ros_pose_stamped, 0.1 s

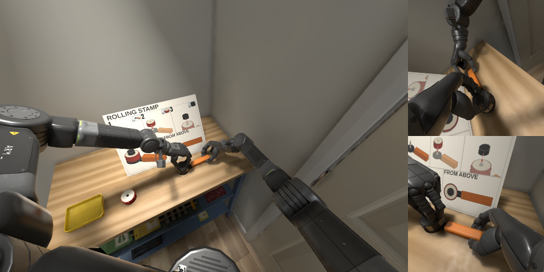R 535 111 19, -37 43 -83, 76 65 0, 23, tips 16 29 124, 24 66 125, 6 66 125, -11 43 56, -22 42 50. L 448 209 55, 0 0 -100, -61 80 0, 22, tips 15 -28 124, 24 -65 125, 6 -66 125, -10 -42 56, -22 -42 51. Base. Camera 72 20 660, 68 15 -71, 22 -98 0
right_pose: {position: {x: 0.5345, y: 0.1106, z: 0.0186}, orientation: {x: -0.397, y: -0.869, z: -0.123, w: 0.267}}
right_gripper: {position: 0.0226}
right_thumb: {thumb_x: 0.0158, thumb_y: 0.0286, thumb_z: 0.1240}
right_index: {index_x: 0.0235, index_y: 0.0661, index_z: 0.1250}
right_middle: {middle_x: 0.0064, middle_y: 0.0662, middle_z: 0.1247}
right_ring: {ring_x: -0.0105, ring_y: 0.0433, ring_z: 0.0556}
right_little: {little_x: -0.0219, little_y: 0.0416, little_z: 0.0504}
left_pose: {position: {x: 0.4484, y: 0.2094, z: 0.0548}, orientation: {x: -0.320, y: 0.947, z: -0.001, w: 0.001}}
left_gripper: {position: 0.0223}
left_thumb: {thumb_x: 0.0149, thumb_y: -0.0279, thumb_z: 0.1243}
left_index: {index_x: 0.0237, index_y: -0.0646, index_z: 0.1250}
left_middle: {middle_x: 0.0062, middle_y: -0.0658, middle_z: 0.1253}
left_ring: {ring_x: -0.0104, ring_y: -0.0423, ring_z: 0.0561}
left_little: {little_x: -0.0219, little_y: -0.0417, little_z: 0.0509}
base: {forward: 0.0000, left: 0.0000, turn_left: 0.000}

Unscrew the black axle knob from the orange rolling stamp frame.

right_pose: {position: {x: 0.5344, y: 0.1106, z: 0.0182}, orientation: {x: -0.398, y: -0.869, z: -0.122, w: 0.268}}
right_gripper: {position: 0.0076}
right_thumb: {thumb_x: 0.0168, thumb_y: 0.0465, thumb_z: 0.1190}
right_index: {index_x: 0.0227, index_y: 0.0561, index_z: 0.1221}
right_middle: {middle_x: 0.0062, middle_y: 0.0592, middle_z: 0.1229}
right_ring: {ring_x: -0.0102, ring_y: 0.0428, ring_z: 0.0558}
right_little: {little_x: -0.0220, little_y: 0.0416, little_z: 0.0501}
left_pose: {position: {x: 0.4470, y: 0.2077, z: 0.0546}, orientation: {x: -0.405, y: 0.914, z: -0.001, w: -0.004}}
left_gripper: {position: 0.0073}
left_thumb: {thumb_x: 0.0168, thumb_y: -0.0456, thumb_z: 0.1193}
left_index: {index_x: 0.0227, index_y: -0.0571, index_z: 0.1229}
left_middle: {middle_x: 0.0062, middle_y: -0.0558, middle_z: 0.1223}
left_ring: {ring_x: -0.0106, ring_y: -0.0424, ring_z: 0.0559}
left_little: {little_x: -0.0214, little_y: -0.0415, little_z: 0.0513}
base: {forward: 0.0000, left: 0.0001, turn_left: -0.001}
